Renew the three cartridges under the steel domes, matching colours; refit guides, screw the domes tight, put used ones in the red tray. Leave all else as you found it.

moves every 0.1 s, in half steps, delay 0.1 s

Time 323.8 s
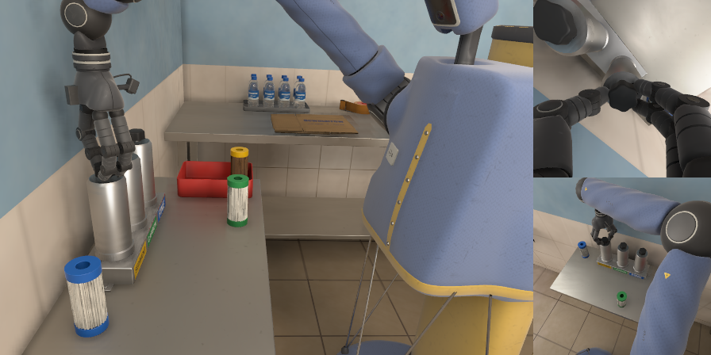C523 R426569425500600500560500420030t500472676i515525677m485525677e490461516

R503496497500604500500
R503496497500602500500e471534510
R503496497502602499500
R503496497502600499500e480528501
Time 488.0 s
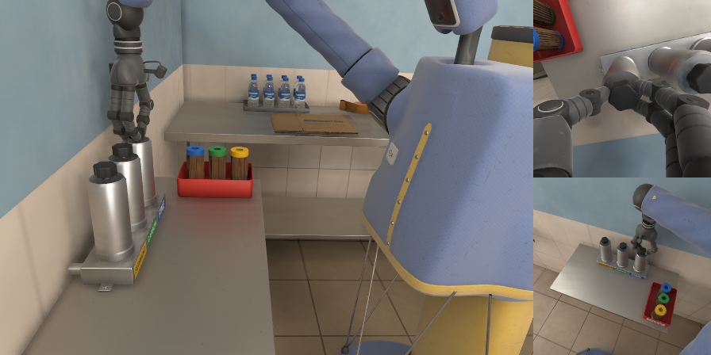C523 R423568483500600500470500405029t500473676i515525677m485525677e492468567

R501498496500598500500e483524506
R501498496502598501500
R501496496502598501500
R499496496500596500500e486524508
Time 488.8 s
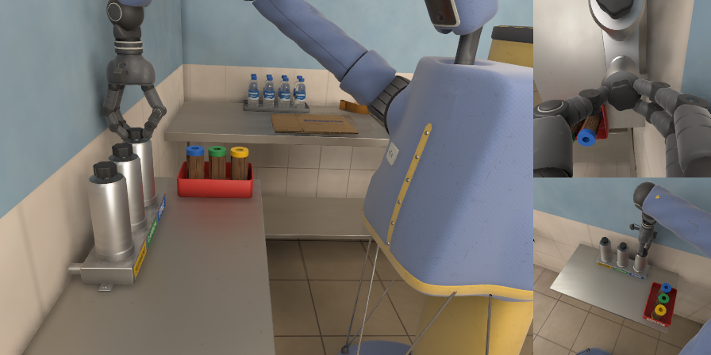C523 R423568482499600500401499517030t500472676i515525677m485525677e488475571

R499496498502452506500t500498500i500503500m500503500e519474501
R499498498503420503500t500497500i500504500m500504500e521470493
R501498498505404503500t500496500i500505500m500506500
R502498499504402501500t500496500i500505500m500505500e513482495
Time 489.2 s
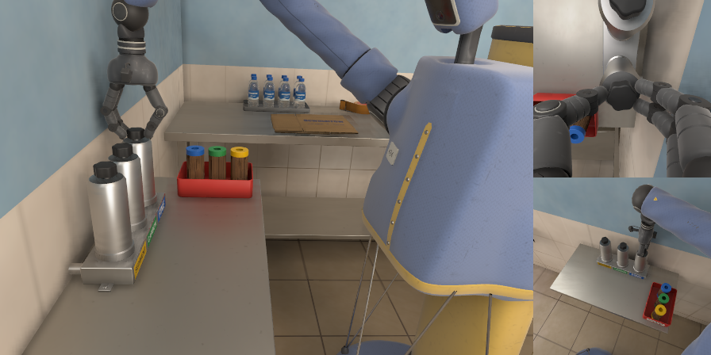C523 R423568482495600500401496486037t500468676i515527677m485528678e491471570

R502496499504402501500i500504501m500504500
R503496497504402501500t500499500e512480491
R503498497504404501500
R501496498504404501500i500501500e513480486
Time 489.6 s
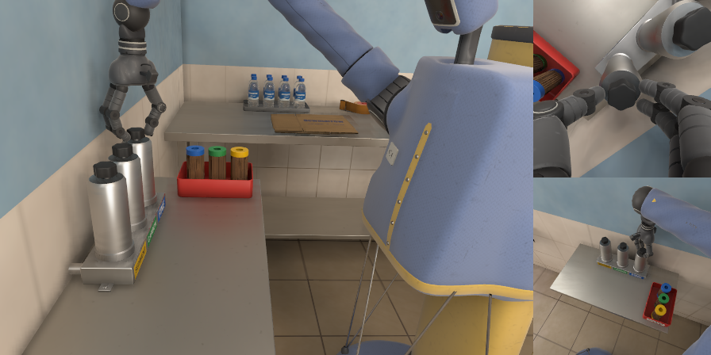C523 R423568482495600500437497422046t500465676i515533678m485533678e495466568

R501496498504408499500e506490492
R504496499504412499500
R502498499504412501500
R502496499504408501500
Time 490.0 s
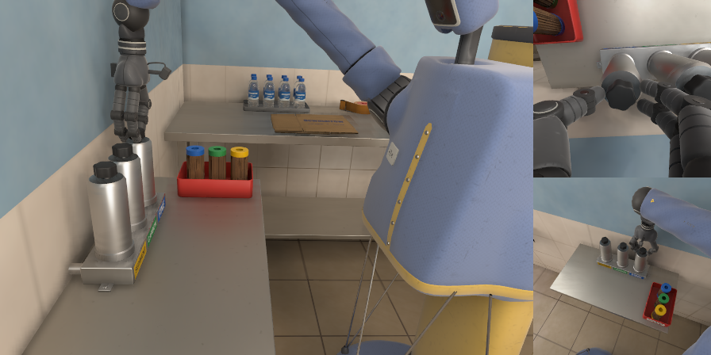C523 R423568482496600499502499400046t500465676i515533678m485533678e497463567

R503496497504404501500e514480482
R503498497504402501500
R501496498504404501500
R502496499504402501500e515476479
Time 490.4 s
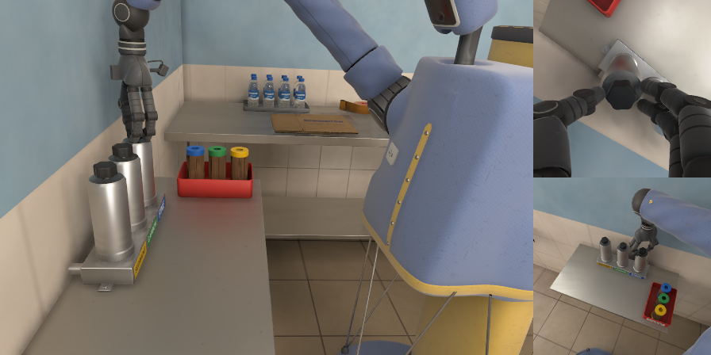C523 R423568482495600499567503426046t500465676i515534678m485533678e500458564

R502498499506398500500
R503496497505398503500e518474475
R503498497504398501500
R504496499504398501500
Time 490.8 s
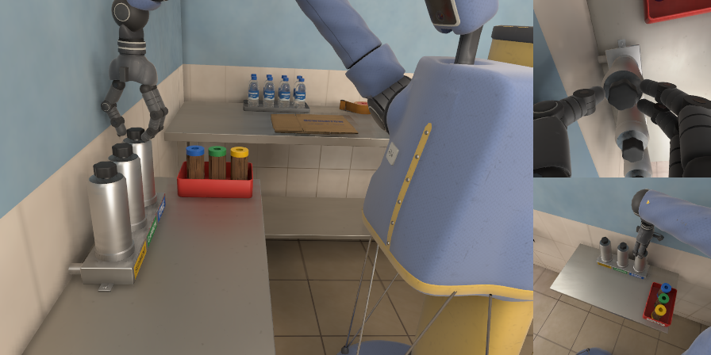C523 R423568482495600500600505502046t500465676i515534678m485533678e506450557

R502498499504410499500t500505500i500494500m500495500
R499496498502450493500t500512500i500488500m500489500
R499496496502484491500m500489500
R501498498500498494500t500504499i500497499m500497499e484512496
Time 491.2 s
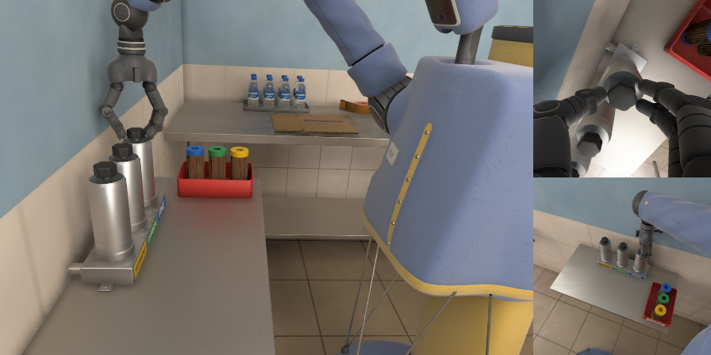C523 R423568482497600500586502551037t500469676i515529678m485529678e508448554

Rt500512495i500491496m500492497
Rt500523490i500483493m500484494
R504498499t500527488i500480492m500481493
R504498499500514500500t500528489i500479493m500480493e486514510
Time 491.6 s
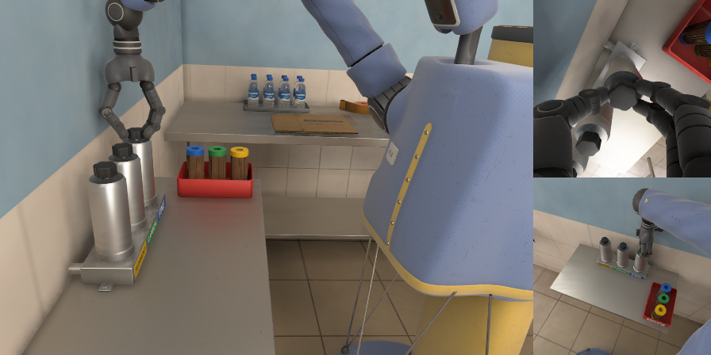C523 R423568482500600500585500552031t500472676i515526677m485525677e506449554

R504496499500552500500t500527489i500479493
R504496499500588500500
R504498499502602499500
R504498499502602499500
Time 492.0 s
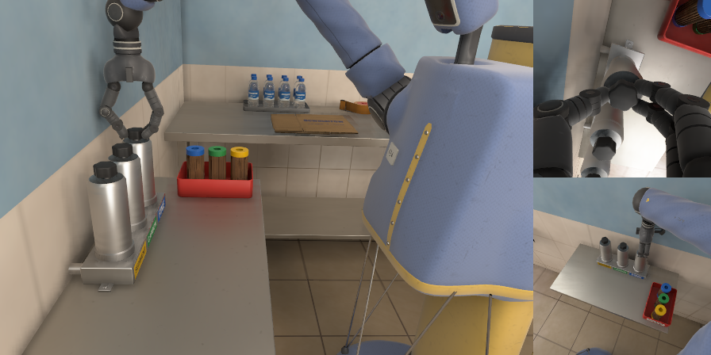C523 R423568482500600500600500510029t500473676i515525677m485525677e501455559

R503496497500602500500e474532519
R503496497500600500500
R505496497502598499500
R505498497502598499500e478528512
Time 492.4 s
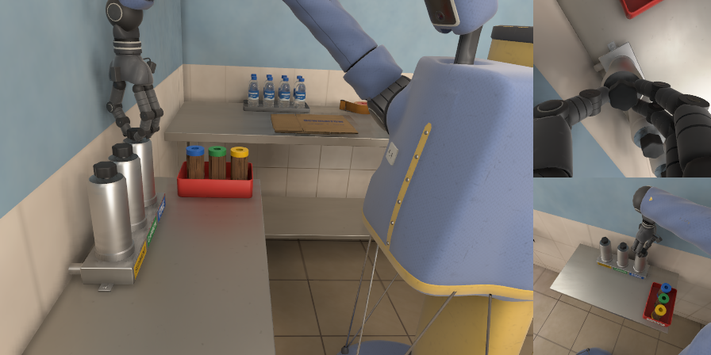C523 R423569482500600500584500446029t500473676i515525677m485525677e498460562

R503496497500598500500
R503496495500598500500
R503498495500598500500e480526509
R503498495502598499500
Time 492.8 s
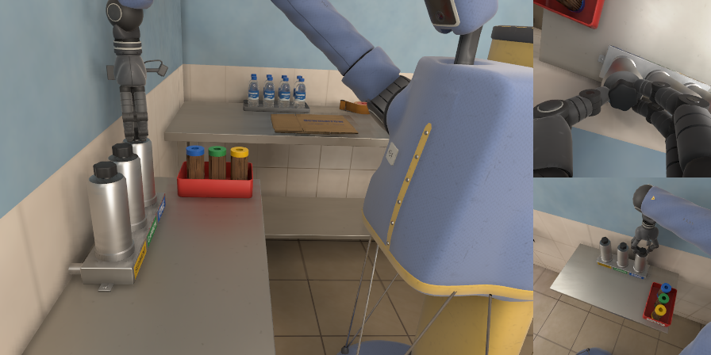C523 R423569483500600500526500403029t500473676i515525677m485525677e494466566

R503496495502596499500
R503496495500598500500e482526511
R503498495501598502500
R501498496501598502500e485524506
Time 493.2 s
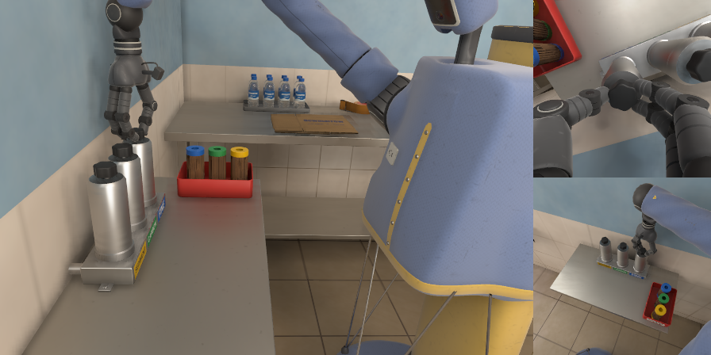C523 R423569483500600500446500416029t500473676i515525677m485525677e490471569

R501496496500598500500
R501498496500598500500
R499498496500596500500e485520504
R499496496500592500500e493506498
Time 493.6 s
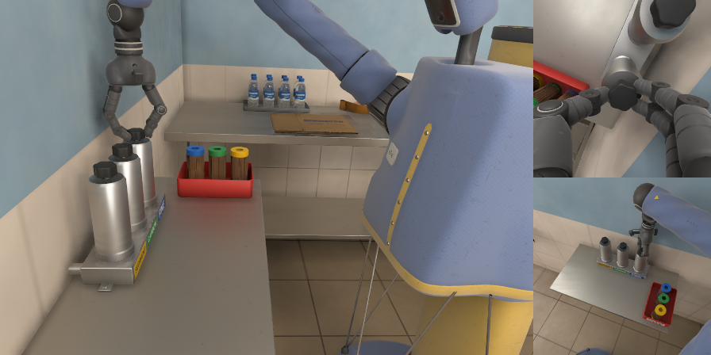C523 R423569482500600500407500465029t500473676i515525677m485524677e488475570

R501498496501580502500t500519493i500487496m500488496
R501498498500546508500t500504499i500497499m500497499
R501496498499504511500t500499500i500501500m500501500
R501498498502454508500t500498500i500503500m500502500e512488505
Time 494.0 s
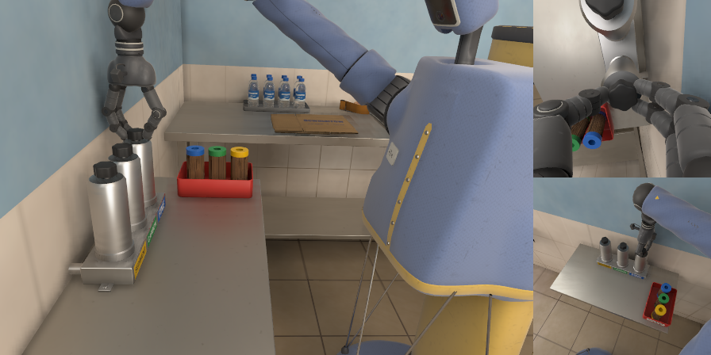C523 R423569482498600500402498518030t500472676i515525677m485525677e487476571

R499498498503420503500t500497500i500503500m500503500
R501496496504406501500t500496500i500505500m500506500e511482493
R502498499504404501500t500496500i500505500m500506500
R504496499504402501500t500496500i500504500e513480493
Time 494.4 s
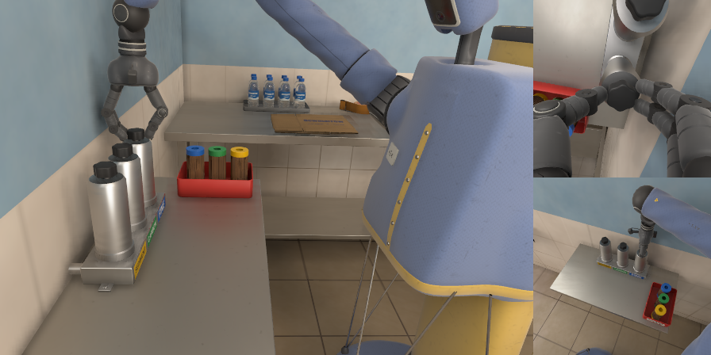C523 R423569482495600500408495461040t500466676i515530678m485529677e491472571

R502496499504402501500t500499501m500503501
R501496498504404501500i500502501e510482489
R503498497504404501500t500501500
R504496499506402500500e511480487
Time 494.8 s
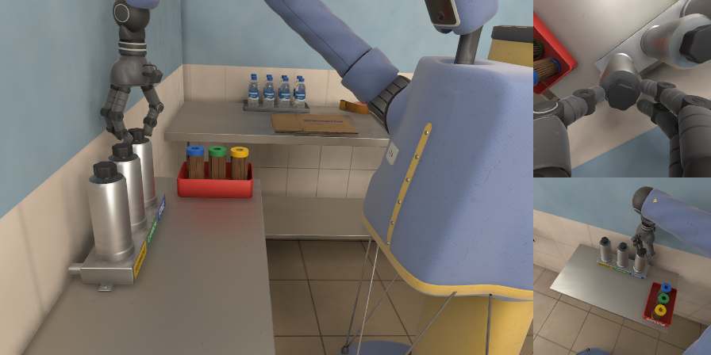C523 R423569482495600499450497413046t500464677i515533678m485533678e493468570

R501498498506402500500
R501496498504404501500e513480486
R502496499504404499500
R504496499504404501500e515480486
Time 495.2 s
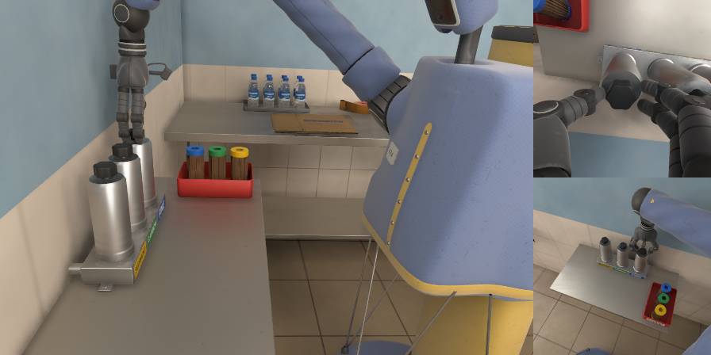C523 R423569482495600500522501402046t500465676i515534678m485534678e496463567

R501498498504404501500
R503498497504402501500e514478482
R501496498504402501500
R502496499504402501500
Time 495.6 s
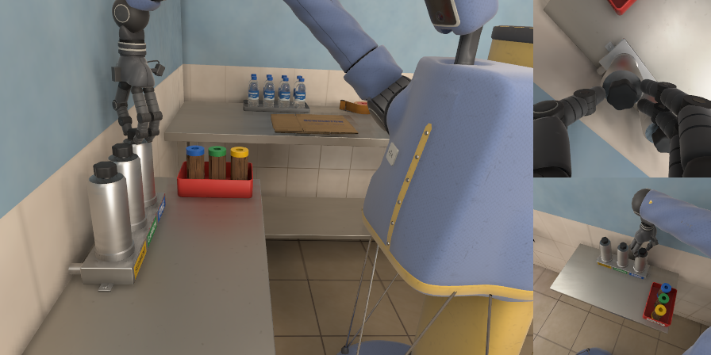C523 R423569482495600500582504442046t500465676i515534678m485534678e500458563

R504498499506400500500e517478477
R503496497506400500500
R503496497504398501500e519474477
R501496498504414499500t500506500i500492500m500493500
